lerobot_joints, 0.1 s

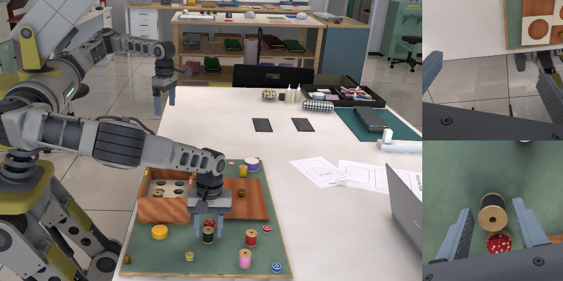R joints 97 37 -122 89 -83 62 -37, 483 -208 40, 0 0 -100, -100 7 0, 46. L joints 123 75 -117 119 100 -91 19, 359 325 203, 0 0 -100, -40 -92 0, 110. Torso joints 358. Base. Camera 404 -1068 693, 8 91 -41, 100 -8 3
{"right_j1.pos": 97.0, "right_j2.pos": 36.8, "right_j3.pos": -122.2, "right_j4.pos": 88.6, "right_j5.pos": -83.1, "right_j6.pos": 62.1, "right_j7.pos": -37.4, "right_grip.pos": 42, "left_j1.pos": 123.0, "left_j2.pos": 75.0, "left_j3.pos": -116.8, "left_j4.pos": 119.2, "left_j5.pos": 99.9, "left_j6.pos": -90.7, "left_j7.pos": 18.7, "left_grip.pos": 100, "t1.pos": 357.6, "forward.pos": 0.0, "left.pos": 0.0, "turn_left.pos": 0.0}

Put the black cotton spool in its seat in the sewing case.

{"right_j1.pos": 96.9, "right_j2.pos": 36.8, "right_j3.pos": -122.2, "right_j4.pos": 88.6, "right_j5.pos": -83.1, "right_j6.pos": 62.1, "right_j7.pos": -37.4, "right_grip.pos": 23, "left_j1.pos": 123.0, "left_j2.pos": 75.0, "left_j3.pos": -116.8, "left_j4.pos": 119.2, "left_j5.pos": 99.9, "left_j6.pos": -90.7, "left_j7.pos": 18.6, "left_grip.pos": 100, "t1.pos": 357.6, "forward.pos": 0.0, "left.pos": 0.0, "turn_left.pos": 0.0}
